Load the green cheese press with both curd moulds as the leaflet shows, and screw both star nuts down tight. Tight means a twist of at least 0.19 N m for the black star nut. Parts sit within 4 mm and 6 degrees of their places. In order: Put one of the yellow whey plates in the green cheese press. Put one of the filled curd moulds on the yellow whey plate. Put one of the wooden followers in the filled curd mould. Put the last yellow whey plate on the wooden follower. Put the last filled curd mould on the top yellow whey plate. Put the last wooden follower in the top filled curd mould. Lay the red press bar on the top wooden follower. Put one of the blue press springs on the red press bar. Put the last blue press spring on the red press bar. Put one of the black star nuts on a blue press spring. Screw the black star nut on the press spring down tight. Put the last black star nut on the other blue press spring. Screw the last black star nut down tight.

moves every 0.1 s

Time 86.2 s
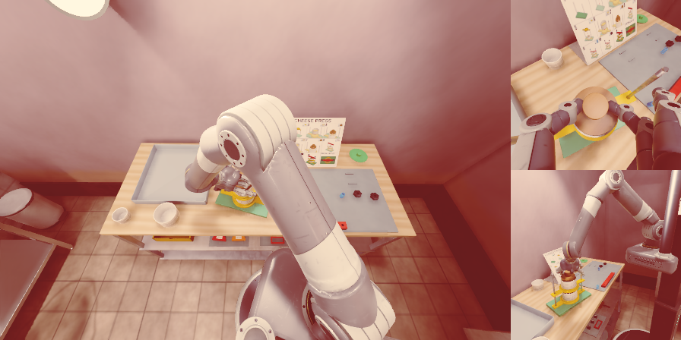C556 R487687369545574549573500432037t500468675i530603673m500529677r470595676e503554304 E519555

R500502499
R501503499501499501500
R501504499
R500505500500500500500
R500505500
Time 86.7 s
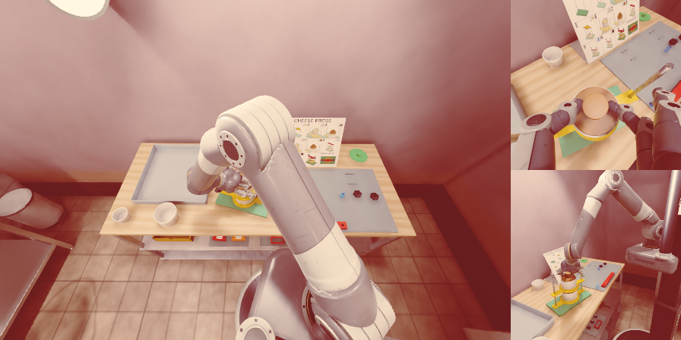C556 R487689369544575550574501433037t500468675i530603673m500529677r470595676e502555304 E519555

R500505500
R500504500
R500504500
R500504500
R500505500
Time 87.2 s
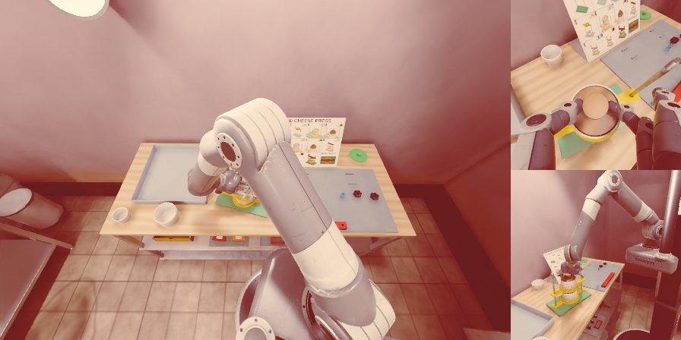C556 R487692369544575550574501433037t500468675i530603673m500529677r470595676e501557305 E519555

R501505499
R501504499
R500504500
R500505500
R500505500
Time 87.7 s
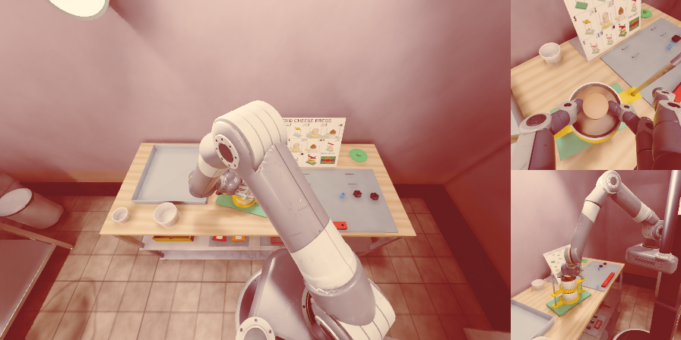C556 R487695369544575550574501433037t500468675i530603673m500529677r470595676e500559306 E519555

R500503500
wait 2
Rt500510498m500486496
Rt500503499m500496499
Rt500499500m500501500
Rt500498500m500502500
Rt500497500m500503500
Rt500496500i500501499m500505500r500502499
Rt500495500i500511493m500505500r500514492
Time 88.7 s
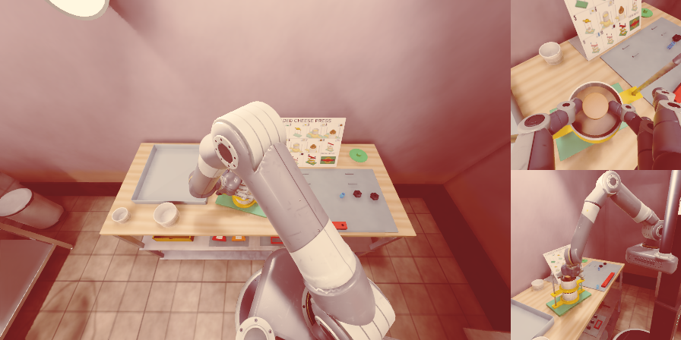C556 R487695369544575550574501433045t500464676i530603673m500532678r470595676e500559306 E519555

Rt500497500i500516489r500520489
Ri500516488r500518490
Ri500510492m500501500r500513491
R500498500t500498500i500505496m500502500r500511492
R501489499i500505496r500509493
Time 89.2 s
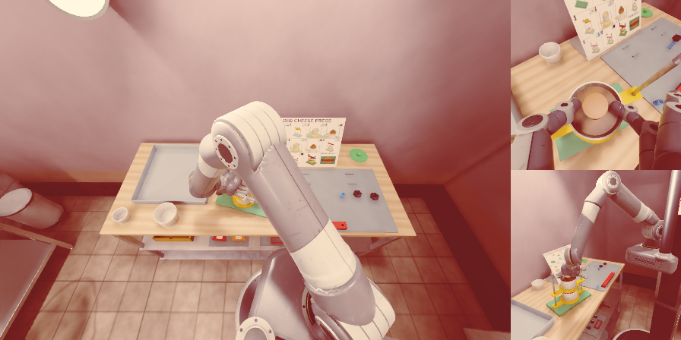C556 R487695369544575550574501433051t500461676i530620661m500536678r470618662e500559306 E519555

R503478499500498500500i500504496
R508465498499494501500
R514457496499490501500i500504496
R521456495499486501500r500501499
R524462495498483501500
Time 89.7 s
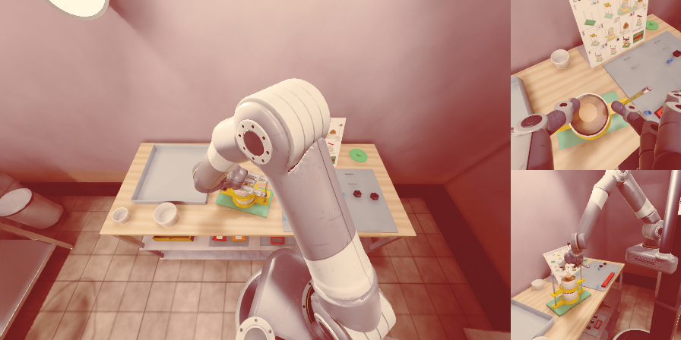C556 R492676367535576555583502445054t500460676i530621660m500538678r470623658e513542296 E519555

R525469496497483501500
R526475496497483501500r500502498
R526479497496482501500i500505496
R527483497496482501500
R528487497496483501500i500503497
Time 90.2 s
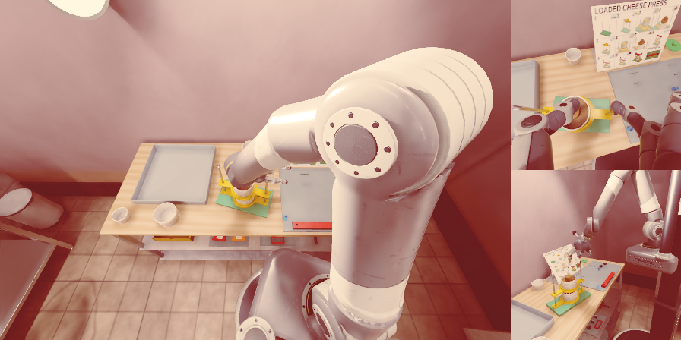C556 R506663366514580559597501476054t500460676i530624657m500538678r470623659e534528281 E519555

R529490497496483501500
R529493498496482501500
R530496498496482500500
R531500498496483500500
R530503497496483500500
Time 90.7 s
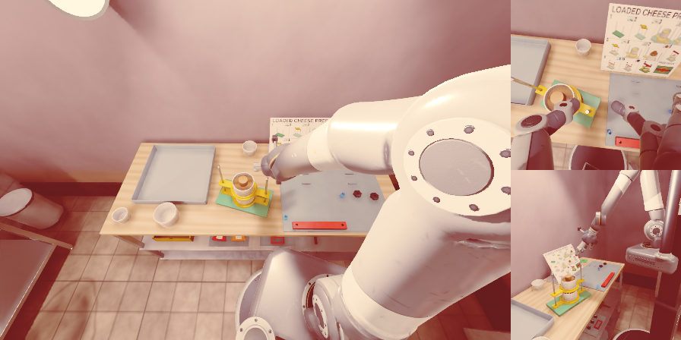C556 R520660364496583555600500507054t500460676i530625656m500538678r470623659e545523270 E519555

R531506496496483500500
R532510495496483499500
R533514495497482499500
R532517494497482499500
R532519492497482499500
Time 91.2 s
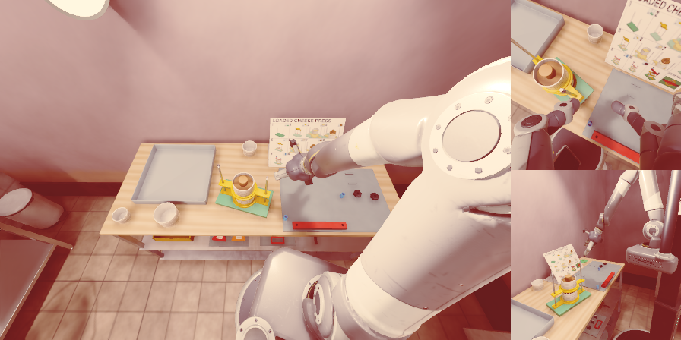C556 R538666361479587544591500542054t500460676i530625656m500538678r470623659e553524274 E519555

R532521491497482498500
R533524490498483498500
R532526488498483499500
R531528487498482499500
R531529486499482499500
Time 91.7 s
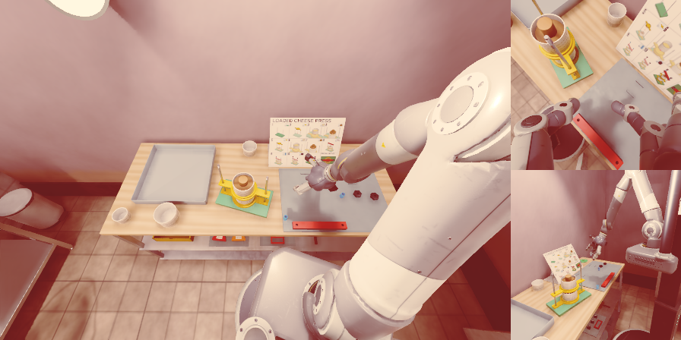C556 R554677356469589533573500568054t500460676i530625656m500538678r470623659e565531287 E519555

R531531484499482499500
R530531483500482499500
R529532482500483499500
R528533481500483500500
R527534481500482500500
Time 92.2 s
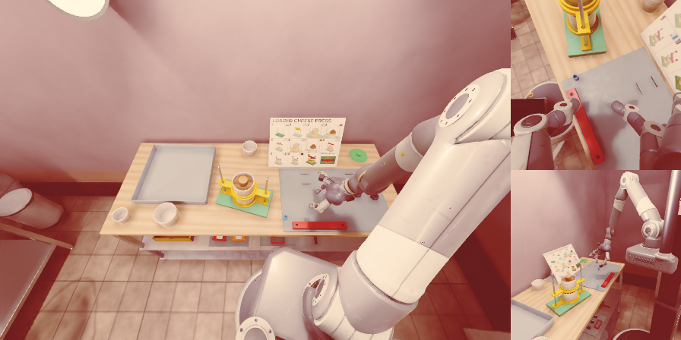C556 R570695346461590520546500589054t500460676i530625656m500538678r470623659e584543299 E519555

R527535480500482500500
R526537479500482500500
R524538479500483500500
R521538480500484500500
R517536482500486500500e519532514
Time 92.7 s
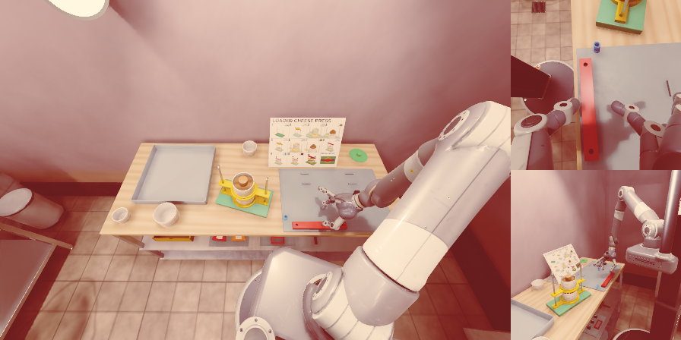C556 R584715335455589506513500599054t500460676i530625656m500538678r470623659e601561307 E519555

R509529488500491500500
R503520494500495500500
R501510498
hold
hold
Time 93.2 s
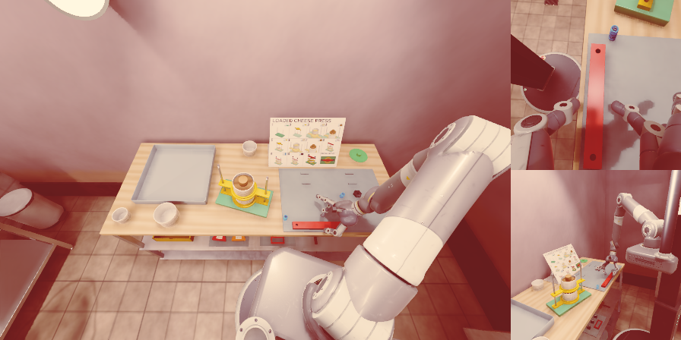C556 R588727330454589500500500600054t500460676i530625656m500538678r470623659e605570310 E519555

R499500500r500502498
R497506500t500505500m500496500
R494513500500501499500
R493518500m500496500
R493518500t500508500m500493500
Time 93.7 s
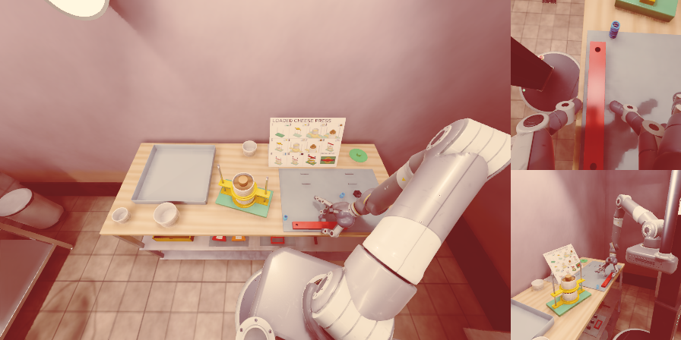C556 R586732330455589500501500600047t500464676i530625656m500534678r470622659e607573312 E519555

R495515500t500511500m500489500
R497511500t500504499i500498502m500494499r500502498
Rt500502500i500500501m500499500r500503497
R500501500t500503499i500499501m500494499r500502498
Rt500511497i500496504m500483495r500499500
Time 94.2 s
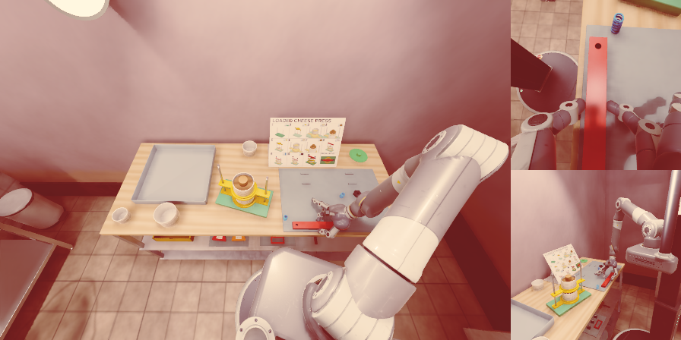C556 R584737330455589501501500600034t500470675i530625657m500528677r470621660e609578313 E519555

Rt500518494i500492507m500473490r500496504
Rt500519494i500491507m500473489r500493505
Ri500491507m500473490r500493505
R499499500i500492506m500473489r500492506
R496492501i500492505r500492505
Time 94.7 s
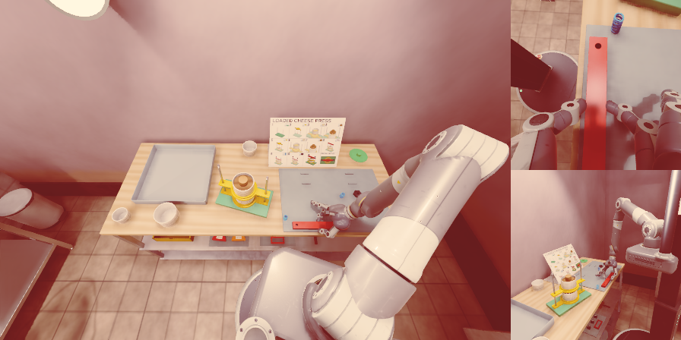C556 R584737330455589501501500600030t500472675i530613667m500526677r470612667e609578313 E519555

R491483503i500493504r500493505
R483472507i500495503r500497502
R475464508i500494504r500497502
R471460510i500493504r500501499
R469459510i500495502
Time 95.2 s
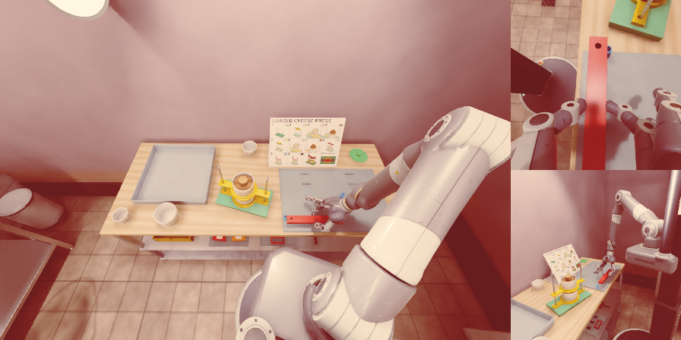C556 R574722334455590501501499600030t500472675i530603673m500525677r470602674e598564311 E519555

R469459510
R469460510i500498501e462468493
R469460510i500495502e462469490
R469459511e465471485
R470459510
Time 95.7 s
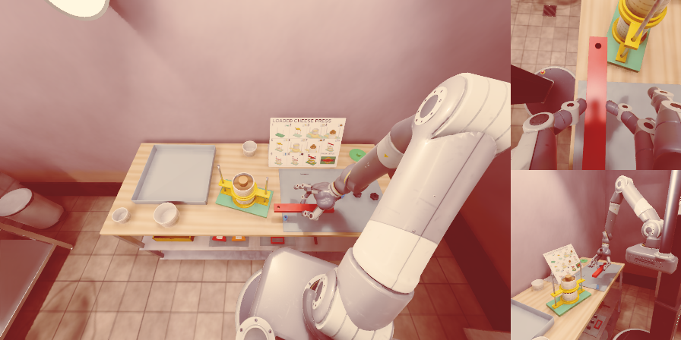C556 R558702338455590501501500600029t500473675i530597675m500526677r470603674e579545305 E519555

R470460510499501500500
R469461511
R467461512500501501500
R467463512500501501500
R466464513500502501500
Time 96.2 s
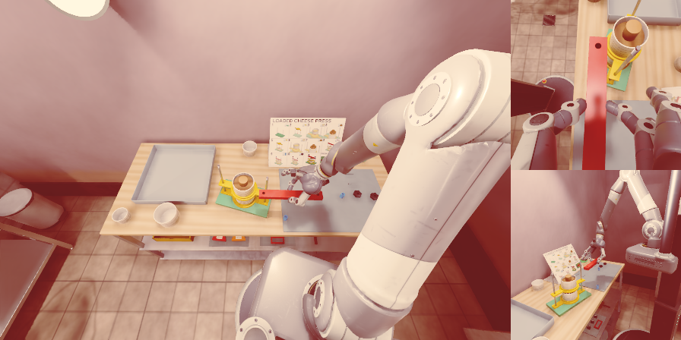C556 R539679345456590501503500600030t500473675i530595676m500526677r470603674e562533293 E519555

R464467516500503501500
R461471517500504500500
R459476518500505500500
R458480520500506501500
R457486522500506501500
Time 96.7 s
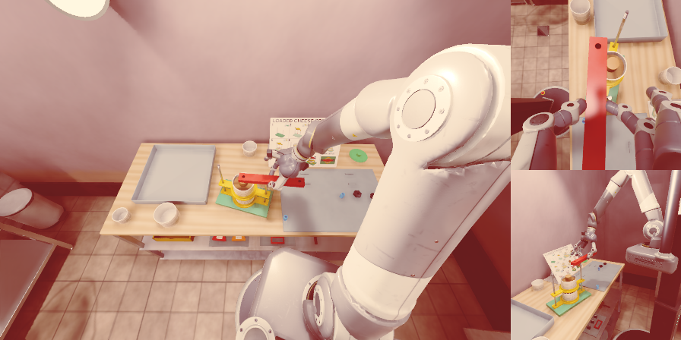C556 R517665355456590505512501599030t500473675i530595676m500526677r470603674e552529286 E519555

R456490523501507500500
R455495523501508500500
R456498522501508501500
R462502520501507501500
R470505516501505500500
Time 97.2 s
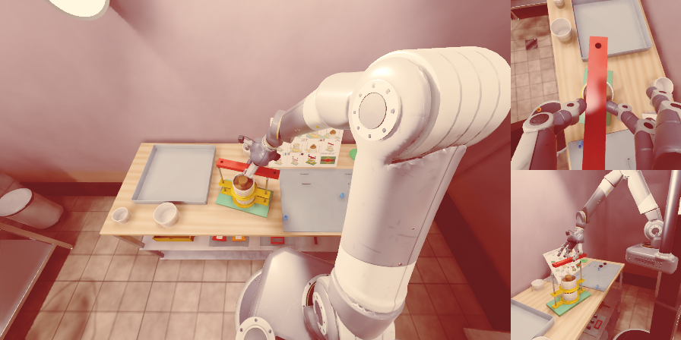C556 R493663367457590511525501597030t500473675i530595676m500526677r470603674e543532292 E519555

R483508510501503500500
R494510504501502501500
R500507501
hold
hold
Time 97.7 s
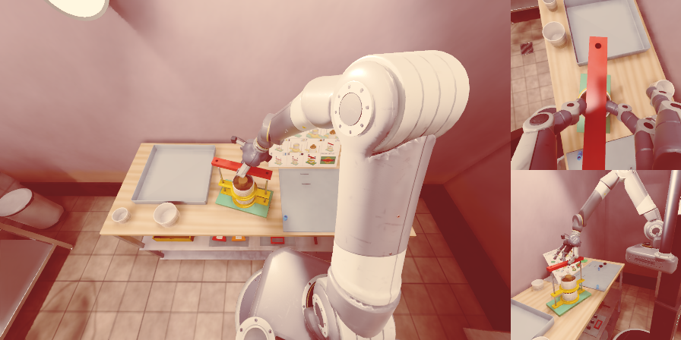C556 R488667370457589513528500596029t500473675i530595676m500526677r470603674e541535296 E519555

hold
R502500499500500499500
R502502499500500498500
R501503499
R501504499
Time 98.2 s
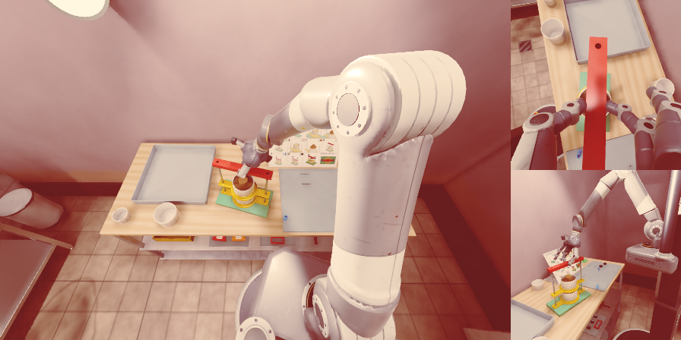C556 R489668370458590513528500596029t500473675i530595676m500526677r470603674e540535297 E519555

R501505499
R501505499
R500504500
R500504500
hold
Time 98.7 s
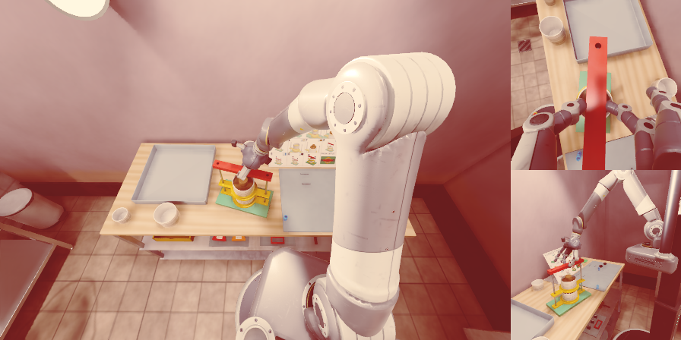C556 R488672370459590513528500596029t500473675i530595676m500526677r470603674e541536299 E519555

hold
R501498499
hold
R501500500
R501505500
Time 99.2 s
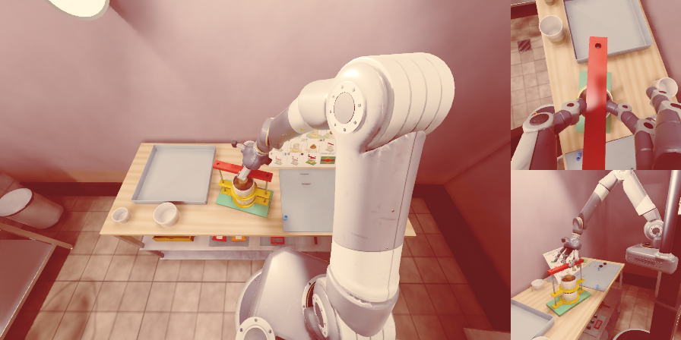C556 R489673370459590513528500596029t500473675i530595676m500526677r470603674e541536299 E519555

R500512499
R500518499
R500521499500501500500
R501521499
R501520500t500514496m500479493r500504498
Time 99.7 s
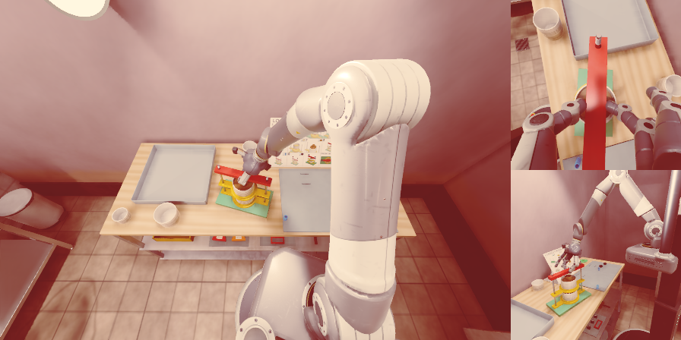C556 R489683370459590513529500596030t500473675i530595676m500526677r470603674e542541306 E519555

R500515500t500505499m500493498r500502499
R500510499t500499500m500501500r500499500
Rt500498500m500502500r500498501
R501500499t500497500m500503500
Rt500496500m500503500
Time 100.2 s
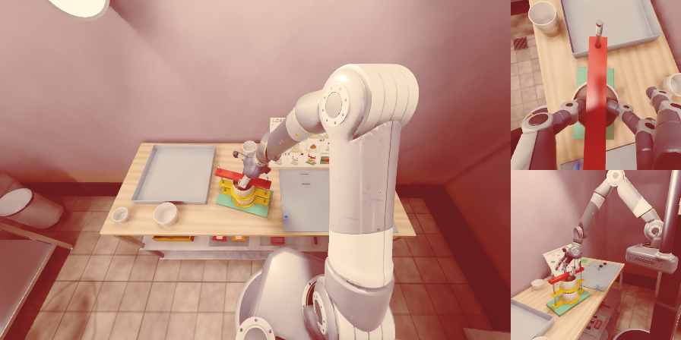C556 R488688370459590513529499596035t500470676i530595676m500529678r470603673e542544310 E519555

Rt500492500i500514493m500508500r500511493
Ri500520489m500507500r500514491
Rt500494500i500522486r500515489
Ri500516489r500511491
R500497499i500511491r500509492
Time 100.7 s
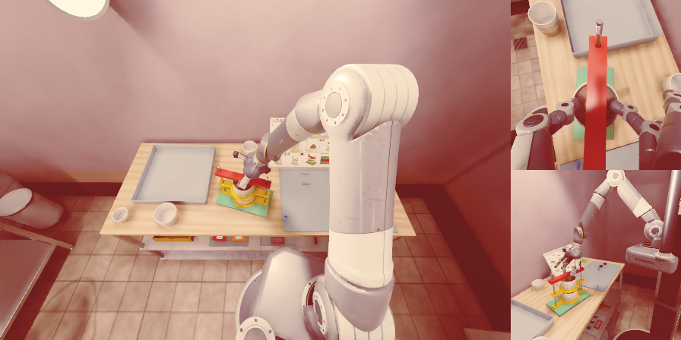C556 R489688370459590513529500596050t500462676i530617663m500536678r470616665e542544310 E519555

R501489499i500507494r500509492e497493490
R505478498501501501500t500505500i500503497m500495500e501487483
R513467494501503504500t500505500e512479474
R524463491502505506500
R536467488502506507500t500503499i500504497m500495499r500504497
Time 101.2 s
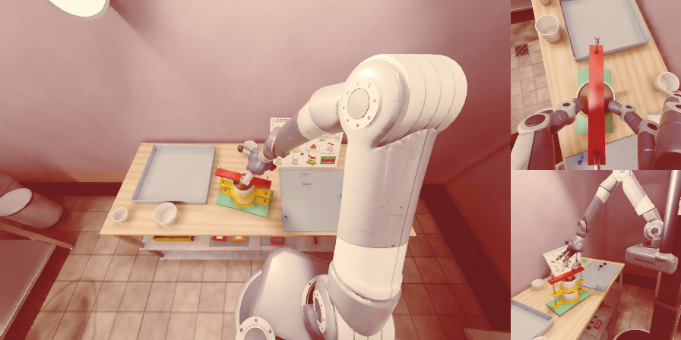C556 R493677368456588516532499595044t500465676i530621661m500532678r470621661e547536299 E519555

R544476487502506508500t500501500m500499500r500504496
R548487486503506508500t500503499m500495499r500503497
R550498486503507508500t500500501i500502498m500501501r500502498
R549510485502507507500
R546520483501507505500
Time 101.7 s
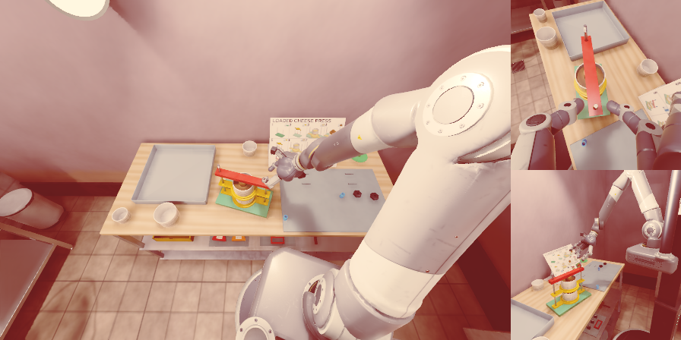C556 R519669360447580528545499589039t500467676i530624657m500530678r470625657e564531288 E519555

R541528481501507504500m500501500
R535534480501506503500e532516515
R530539479501504501500
R526542479500504500500
R521544479500504500500
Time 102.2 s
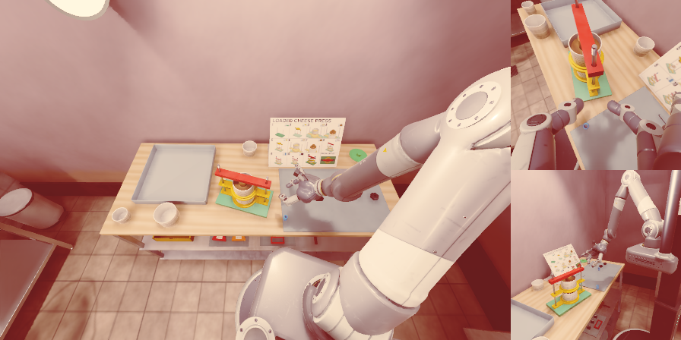C556 R538688349446577535554500584041t500467676i530625657m500531678r470625657e583541296 E519555

R517545479500503499500
R514546479499502498500
R512546480499502498500
R508545482499502499500
R505540485499502499500
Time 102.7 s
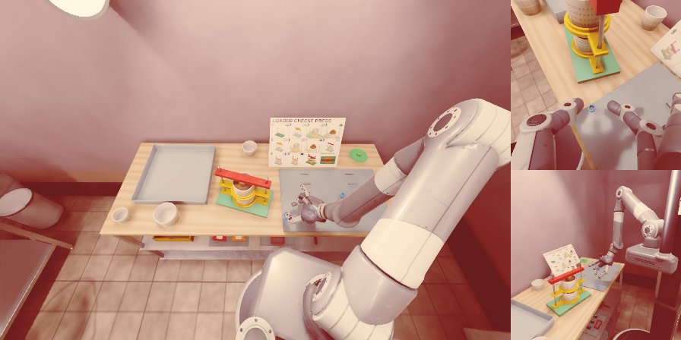C556 R545714339448577537558500581041t500467676i530625657m500531678r470625657e598563311 E519555

R502530490500502499500e510532517
R500520495
R500509498500501499500
R500502500
hold
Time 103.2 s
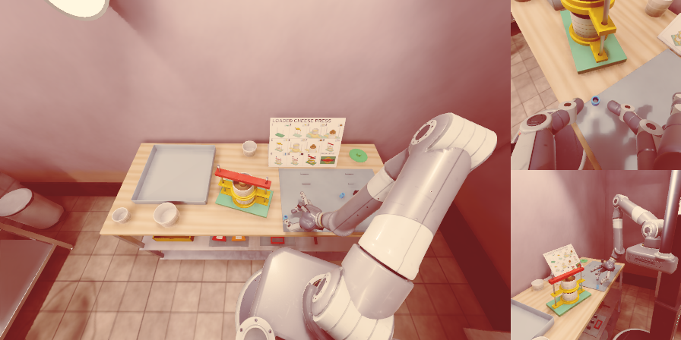C556 R546724336450578538560500580041t500467676i530625657m500531678r470625657e601573316 E519555

hold
R497507502t500506500m500495500
R495515504
R493519506t500506500m500495500
R493520506t500509500m500492500
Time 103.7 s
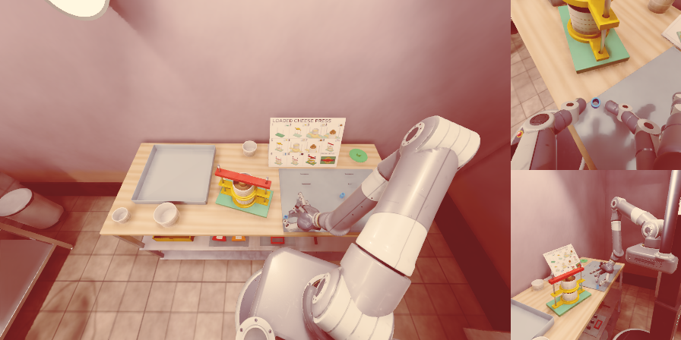C556 R544729337450578538560500580031t500472676i530625657m500526678r470625657e600579320 E519555

R495517504t500506500m500495500
R496512502t500506500m500495500e502514505
R498506501500501500500t500505500m500495500e503507501
Rt500502499m500498499e501503500
Rt500505498i500495504m500493498r500495504
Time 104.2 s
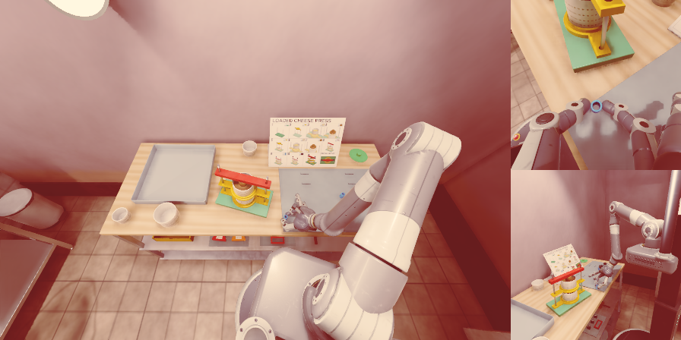C556 R542734339450578538560500580018t500479676i530625657m500520678r470625657e600585323 E519555

Ri500493506m500493497r500493506
Rt500505498i500493506r500493506
Ri500492506m500493498r500492506
R500498500i500492506r500492506
R500490501500499500500i500492506r500492506
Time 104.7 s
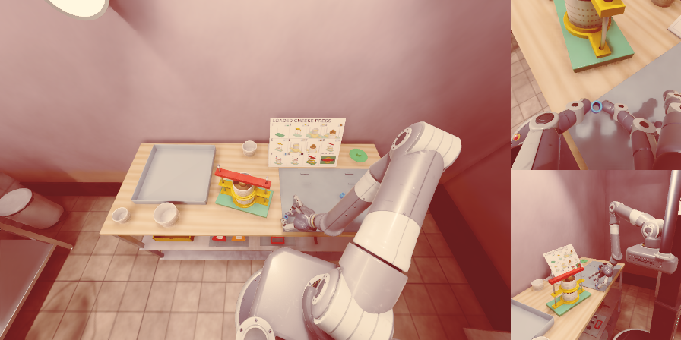C556 R542734339450578538560500580016t500480676i530614665m500519678r470614665e600585323 E519555

R500479503i500492505r500492505
R498465506500498500500i500492505r500492505
R496454509500497500500
R495449512500497500500i500494503r500494503e489448470
R493448513500497501500e489450466
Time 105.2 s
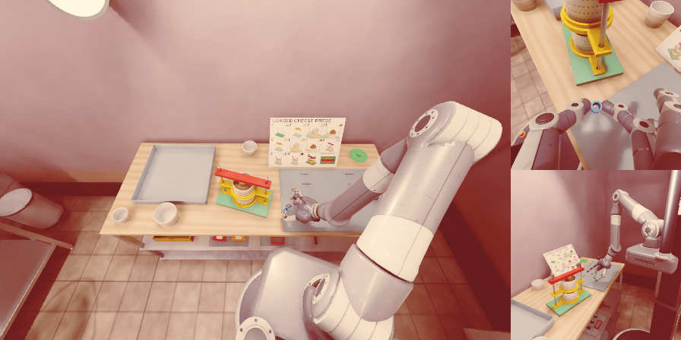C556 R541714343449578536557500582016t500480675i530604672m500519678r470604672e595563314 E519555

R490448514500497501500i500496502r500496502e485453466
R488449515e480457466
R485450515
R482451516500499501500
R479452516
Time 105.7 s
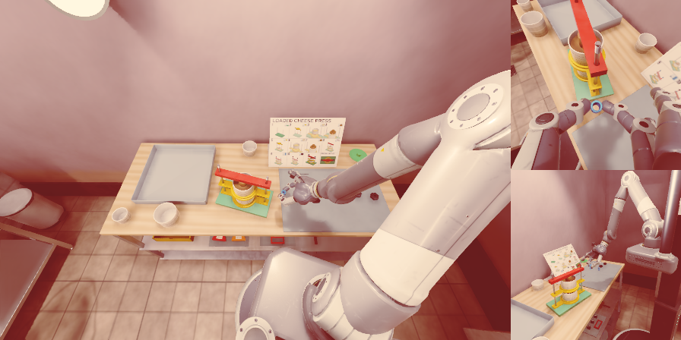C556 R534686351448578535555500583016t500480675i530600674m500519678r470600674e581539295 E519555

R477453516500501501500
R474455516500503500500
R470457515500503500500
R466460516500504501500
R463464517500506501500
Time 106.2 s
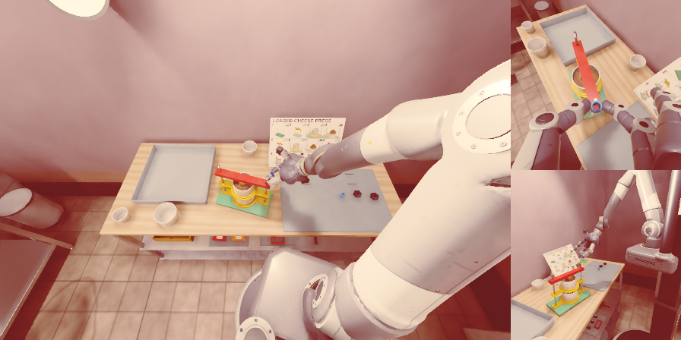C556 R518662359450578537559500581016t500480675i530600674m500519678r470600674e561526278 E519555

R458469516500507501500
R455474516500508501500
R452481515500509500500
R451487515501509500500
R458494512501508501500
